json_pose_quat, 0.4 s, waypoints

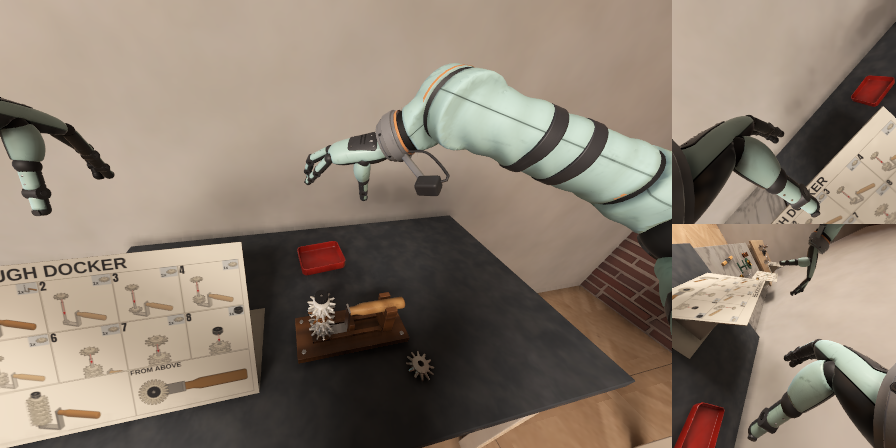R 533 -69 361, 44 13 -89, 25 93 26, 81, tips 13 -10 103, 18 89 104, 3 90 105. L 489 275 397, 0 0 -100, -100 0 0, 81, tips 13 10 103, 18 -89 104, 3 -90 105. Base. Camera 184 -13 532, 81 -13 -58, -14 -99 3
{"right": {"position": [0.533, -0.069, 0.361], "rotation": [0.210, 0.154, 0.960, 0.103], "gripper": 0.081, "thumb": [0.013, -0.010, 0.103], "index": [0.018, 0.089, 0.104], "middle": [0.003, 0.090, 0.105]}, "left": {"position": [0.489, 0.275, 0.397], "rotation": [0.001, 0.708, -0.706, 0.000], "gripper": 0.081, "thumb": [0.013, 0.010, 0.103], "index": [0.018, -0.089, 0.104], "middle": [0.003, -0.090, 0.105]}, "base": [0.000, 0.000, 0.000]}

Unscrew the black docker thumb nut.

{"right": {"position": [0.465, -0.084, 0.346], "rotation": [0.000, 0.208, 0.978, 0.000]}}
